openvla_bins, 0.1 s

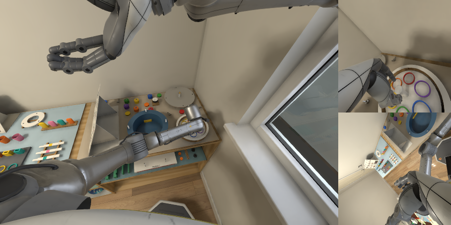R -175 -133 169, -92 10 -38, -28 52 81, 104, tips 9 -10 133, 25 112 135, 6 113 135, -11 113 131. L 172 58 880, 0 65 76, -30 72 -62, 23, tips 14 -24 134, 17 -80 135, 6 -47 80, -11 -44 72. Base. Camera 1629, 0 -65 -76

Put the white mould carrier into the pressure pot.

128 128 128 128 128 128 255 128 128 128 128 128 128 128 128 128 128 128 128 128 130 132 128 128 129 21 128 125 128 128 131 128 128 128 128 128 128 128 128 128 128
